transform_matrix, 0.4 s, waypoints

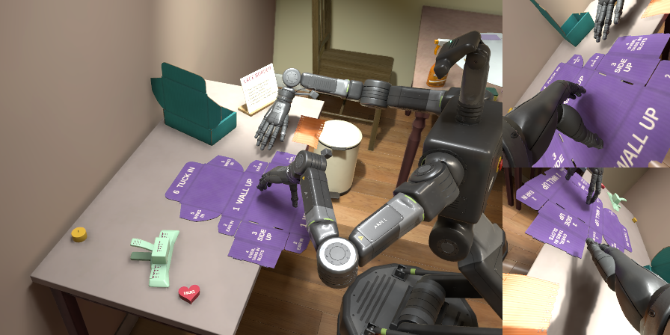R 641 -20 819, 0 0 -100, -5 100 0, 28, tips 55 104 74, 26 140 101, 4 154 102, -17 145 97, -40 120 88. L 472 256 839, 2 0 -100, -97 23 -2, 96, tips 15 12 123, 21 -105 124, 4 -106 126, -12 -107 122, -28 -104 102. Base. Camera -34 1243 1861, 41 -65 -64, -84 -54 2
right matrix: -0.999 -0.048 0.002 0.641 -0.048 0.999 0.000 -0.020 -0.002 -0.001 -1.000 0.819; gripper: 0.028; thumb: 0.055 0.104 0.074; index: 0.026 0.140 0.101; middle: 0.004 0.154 0.102; ring: -0.017 0.145 0.097; little: -0.040 0.120 0.088
left matrix: -0.227 -0.974 0.019 0.472 -0.974 0.227 -0.003 0.256 -0.001 -0.019 -1.000 0.839; gripper: 0.096; thumb: 0.015 0.012 0.123; index: 0.021 -0.105 0.124; middle: 0.004 -0.106 0.126; ring: -0.012 -0.107 0.122; little: -0.028 -0.104 0.102
base: 0.000 0.000 0.000

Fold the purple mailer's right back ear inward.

right matrix: -0.999 -0.048 0.002 0.637 -0.048 0.999 -0.002 -0.009 -0.002 -0.002 -1.000 0.797; index: 0.026 0.143 0.098; middle: 0.004 0.153 0.102; ring: -0.017 0.144 0.098; little: -0.040 0.122 0.085
left matrix: -0.227 -0.974 0.020 0.471 -0.974 0.227 -0.003 0.309 -0.002 -0.020 -1.000 0.812; middle: 0.004 -0.107 0.126; little: -0.028 -0.104 0.103
